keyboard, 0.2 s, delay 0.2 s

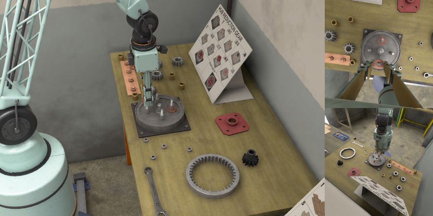R -72 1022 1261, 1 100 1, 21 1 -98, 40. Camera 1938, -1 65 76, 100 1 0

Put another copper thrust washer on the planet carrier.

> x2
